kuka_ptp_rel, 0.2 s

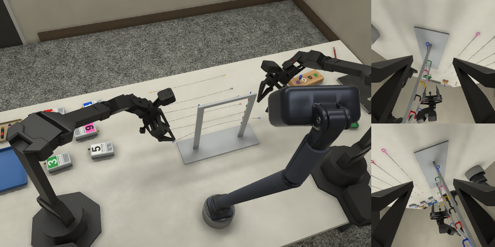R joints 17 1 118 44 72 -88, 319 -249 126, -27 62 -74, -95 -4 30, 66. L joints 46 4 117 47 44 -65, 274 103 111, -11 -62 -77, 97 10 -21, 66. Camera -338 228 1005, 57 -16 -80, -22 -97 4

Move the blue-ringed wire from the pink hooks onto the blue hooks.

R: PTP_REL {A1 0.00, A2 2.10, A3 0.00, A4 1.42, A5 1.19, A6 -5.93}
L: PTP_REL {A1 -0.43, A2 1.79, A3 0.00, A4 3.94, A5 0.93, A6 -7.56}
